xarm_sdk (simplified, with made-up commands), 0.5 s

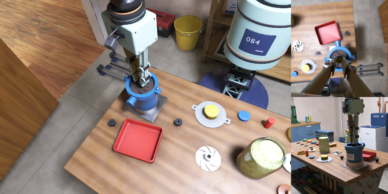R 631 -297 976, 0 0 -100, -23 -97 0, 23. Camera 955 -17 1481, -43 -36 -83, -51 85 -11
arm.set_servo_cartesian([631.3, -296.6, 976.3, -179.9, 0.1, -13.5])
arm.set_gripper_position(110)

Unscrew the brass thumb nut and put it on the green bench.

arm.set_servo_cartesian([631.9, -295.7, 976.2, -179.9, 0.1, -0.8])
arm.set_gripper_position(0)
